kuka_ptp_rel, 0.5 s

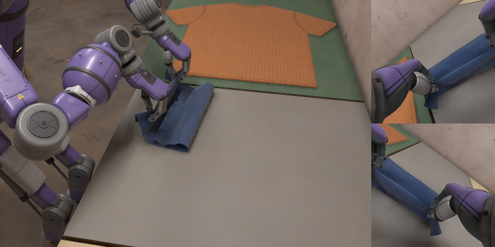R joints 71 31 -69 124 24 -102 79, 427 -49 890, -8 1 -100, 99 -10 -8, 0, tips 16 38 125, 22 50 126, 3 45 124, -13 47 122. L joints 80 53 -76 126 36 -77 68, 447 141 891, -8 1 -100, -99 10 8, 0, tips 18 -45 124, 19 -60 125, 5 -49 127, -13 -48 122. Torso joints 446. Base. Camera 652 -844 1508, -13 77 -62, 98 18 1

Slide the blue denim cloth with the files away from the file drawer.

R: PTP_REL {A1 6.74, A2 -2.95, A3 3.39, A4 -18.10, A5 5.88, A6 9.26, A7 -10.01}
L: PTP_REL {A1 6.64, A2 -9.44, A3 0.98, A4 -20.27, A5 7.27, A6 4.46, A7 -10.46}
